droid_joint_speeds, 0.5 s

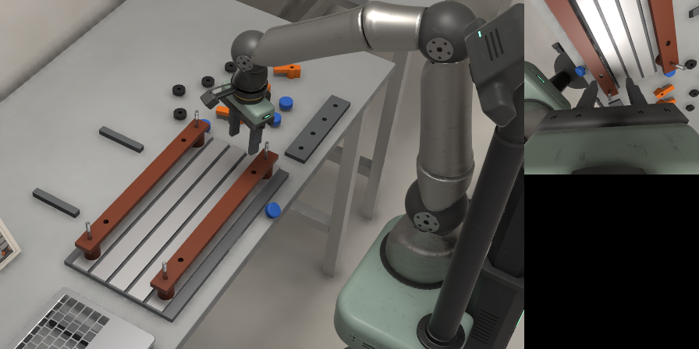R joints -3 3 5 118 0 57 -61, 431 57 135, 4 1 -100, 94 -35 3, 52. Torso joints 447. Base. Camera -190 1128 1349, 32 -60 -73, -85 -52 5

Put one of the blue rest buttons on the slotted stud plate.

[0.30, 0.15, -0.28, -0.18, 0.05, 0.07, 0.02, 0.57, 0.000, 0.000, 0.000, 0.000]
